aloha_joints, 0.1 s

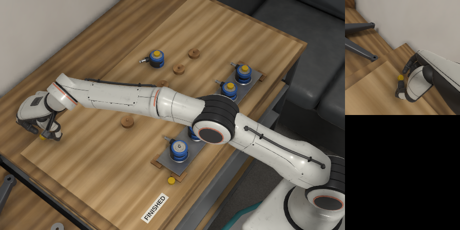R joints -27 58 44 -16 49 -7, 829 398 19, 0 -1 -100, 92 39 0, 15, tips 24 41 155, 24 93 157, 9 61 105, -14 57 93, -31 56 84. Torso joints 379. Base. Camera 5 650 1190, 40 -41 -82, -72 -69 -1
[-0.463, 1.006, 0.763, -0.283, 0.851, -0.130, 0.11, 0.024, 0.041, 0.155, 0.024, 0.093, 0.157, 0.009, 0.061, 0.105, -0.014, 0.057, 0.093, -0.031, 0.056, 0.084, 0.379, 0.000, 0.000, 0.000]

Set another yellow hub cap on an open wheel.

[-0.463, 1.011, 0.780, -0.276, 0.820, -0.119, 0.07, 0.025, 0.043, 0.155, 0.024, 0.088, 0.157, 0.009, 0.061, 0.105, -0.014, 0.057, 0.094, -0.030, 0.056, 0.084, 0.379, 0.000, 0.000, 0.000]
